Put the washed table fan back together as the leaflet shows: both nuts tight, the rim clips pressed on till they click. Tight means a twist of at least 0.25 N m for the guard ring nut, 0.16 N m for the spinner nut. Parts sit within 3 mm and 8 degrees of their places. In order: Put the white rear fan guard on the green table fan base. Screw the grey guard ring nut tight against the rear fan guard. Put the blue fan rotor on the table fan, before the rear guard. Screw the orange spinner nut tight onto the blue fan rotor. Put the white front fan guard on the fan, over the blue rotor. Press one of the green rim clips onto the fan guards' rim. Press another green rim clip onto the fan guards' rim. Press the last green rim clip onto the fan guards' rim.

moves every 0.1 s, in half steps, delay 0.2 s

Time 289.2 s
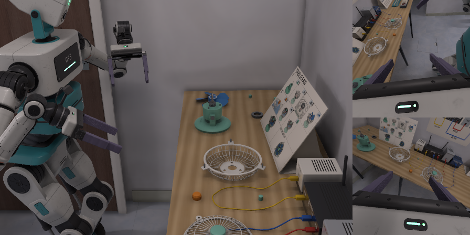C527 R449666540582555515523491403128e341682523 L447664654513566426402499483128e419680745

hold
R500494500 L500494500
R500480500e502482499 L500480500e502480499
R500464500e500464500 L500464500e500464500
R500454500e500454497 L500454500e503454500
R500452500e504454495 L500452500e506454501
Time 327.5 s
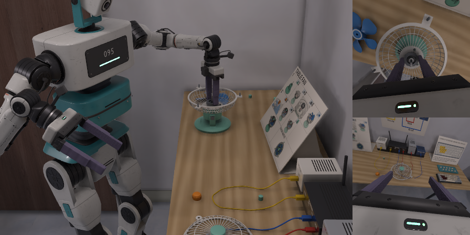C527 R453650490581555481483491402128e348667517 L532701679500600500519500402050e478642731

L498500501500614500500e504480505
L498500501500612500500
L498500501500612500500
L500500503500612500500
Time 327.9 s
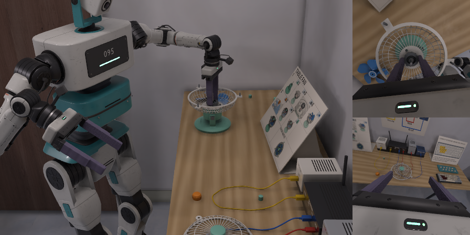C527 R453650490581555481483491402128e348667517 L532701679500600500438500421050e478638732

L500500503500614500500e499506498
L500500503502614499500
L500500503502612499500
L500500503502612499500
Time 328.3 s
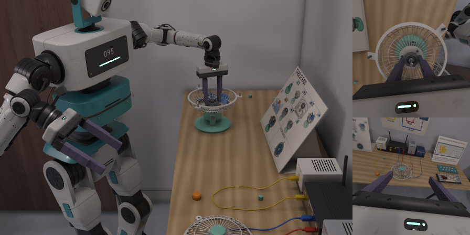C527 R453650490581555481483492402128e348667517 L532701679500600500400500495050e478638732

L500500503502612499500e499506498
L500500503500612500500
L500500503500612500500
L500500503502614499500
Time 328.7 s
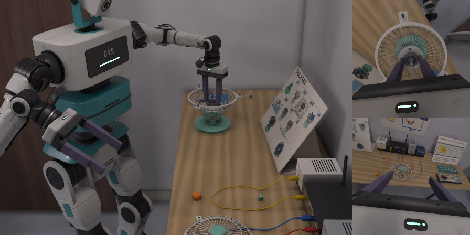C527 R453650490581555481483492402128e348667517 L532701679500600500431500572050e479638732

L501500502500614500500e499508498
L501500502500612500500
L501500502500612500500
L501500502500604500514
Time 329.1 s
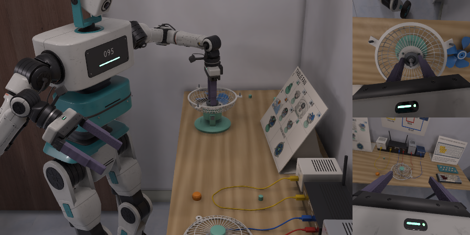C527 R453650490581555481483492402128e348667517 L532701679500600500509500600049e478638732

L501500502500564500511
L501500502500522500500
L501500502500504500500
hold
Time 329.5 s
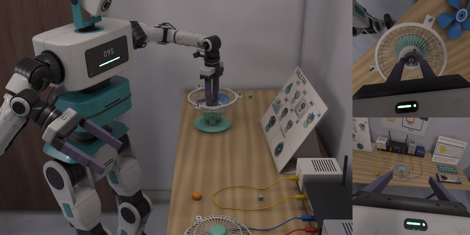C527 R453650490581555481483491402128e348667517 L532701679500600500556500583049e479636732

hold
hold
hold
L500500500500492500500
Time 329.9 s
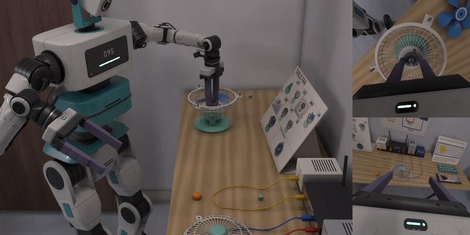C527 R453650490581555481483491402128e348667517 L532701679500600500557500582060e479636732

L499500498500452500500
L499500498500410500500
L500500500500390500500
L500500500500388500500
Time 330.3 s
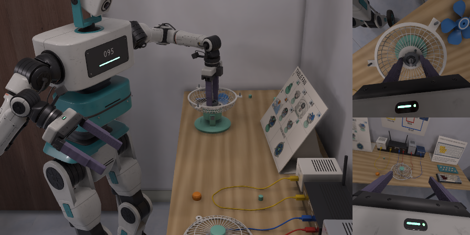C527 R453650490581555481483491402128e348667517 L532701679500600500524500597060e479638732

L500500500500388500500e498512497
L500500500500388500500
L500500500500388500500
L500500500500388500500
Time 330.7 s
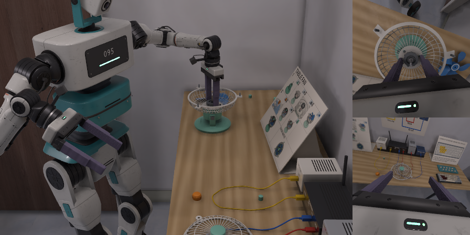C527 R453650490581555481483491402128e348667517 L532701679500600500443500582060e478641731

L500500500500388500500
L500500500502388499500
L500500500502388499500e499512496
L499500498500388500500e500494503
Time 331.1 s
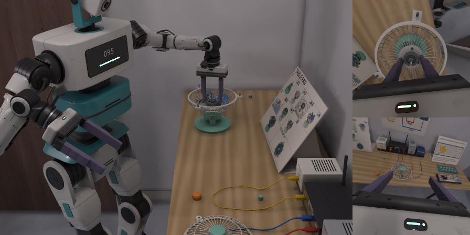C527 R453650490581555481483491402128e348667517 L532701679500600501401500510060e477645729

L500500500499388498500
L500500500500388500500e497506500
L500500500500388500500e502492503
L502498499500388500500
